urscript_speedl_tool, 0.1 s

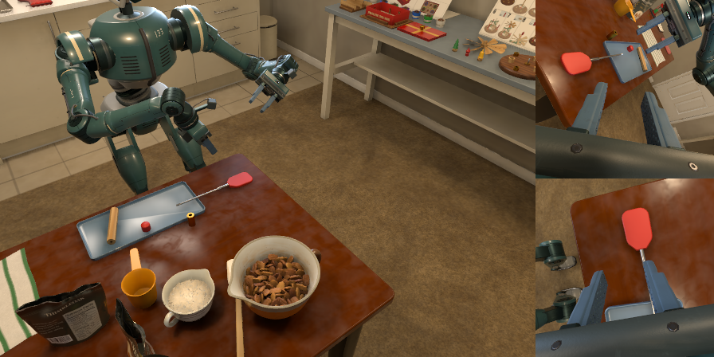R -192 750 1044, 34 90 26, 59 1 -81, 43. L -42 726 1254, -53 32 -79, -73 -64 23, 40. Base. Camera 922, -1 65 76, 100 1 0

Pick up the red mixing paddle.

speedl(in_tool([0.149, 0.079, 0.159, 0.02, -0.45, 0.00]), a=5) # right
rq_move(156) # right
speedl(in_tool([0.058, -0.046, 0.137, -1.03, 0.23, -0.78]), a=5) # left
rq_move(163) # left
set_base([0.000, 0.000, 0.00])
